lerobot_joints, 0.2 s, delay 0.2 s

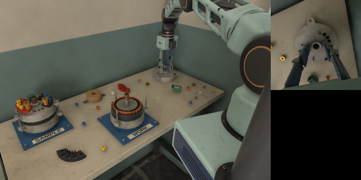R joints 2 71 -16 46 16 64 -31, 702 -98 52, 0 0 -100, 28 -96 0, 44. Torso joints 377. Base. Camera -203 349 513, 82 -25 -52, -29 -96 0
{"j1.pos": 2.4, "j2.pos": 71.4, "j3.pos": -15.6, "j4.pos": 45.9, "j5.pos": 16.4, "j6.pos": 64.3, "j7.pos": -30.9, "grip.pos": 32, "t1.pos": 376.7, "forward.pos": 0.0, "left.pos": 0.0, "turn_left.pos": 0.0}

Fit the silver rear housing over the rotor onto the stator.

{"j1.pos": 2.4, "j2.pos": 71.3, "j3.pos": -15.6, "j4.pos": 46.1, "j5.pos": 16.4, "j6.pos": 64.3, "j7.pos": -30.7, "grip.pos": 3, "t1.pos": 376.7, "forward.pos": -0.1, "left.pos": 0.0, "turn_left.pos": 0.0}
